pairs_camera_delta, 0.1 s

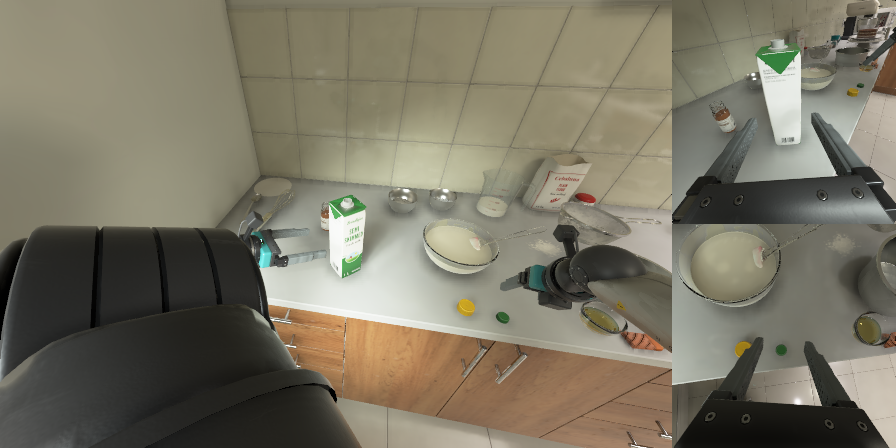R 403 144 541, 21 36 91, 93 23 -30, 60. L -58 45 616, 82 -7 57, 51 54 -67, 80. Camera 1462, 0 -78 -62

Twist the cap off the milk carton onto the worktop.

R: position x=+0 y=-3 z=-2 rotation rx=-0.2 ry=-0.2 rz=+0.1 | L: position x=-18 y=+7 z=-9 rotation rx=+0.0 ry=+0.1 rz=+0.1
